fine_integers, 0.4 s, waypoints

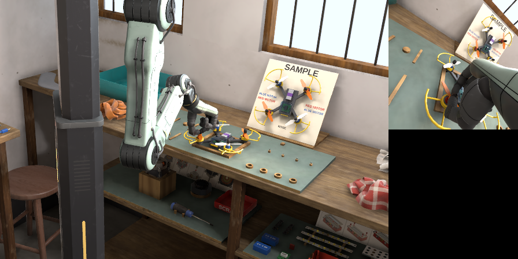R 348 301 60, 5 3 -100, 91 41 6, 1, tips 23 41 128, 25 67 130, 8 54 77, -14 51 68. Base. Camera -202 -1378 838, 27 88 -40, 96 -27 6
34753,30130,6015,16870,26122,819,63,2316,4069,12843,2463,6712,13014,843,5374,7666,-1351,5113,6792,0,0,0

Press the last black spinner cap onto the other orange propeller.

34816,30088,5280,16870,26121,812,0,2385,4817,12575,2580,6009,12702,843,5374,7566,-1345,5185,6724,0,-4,-1
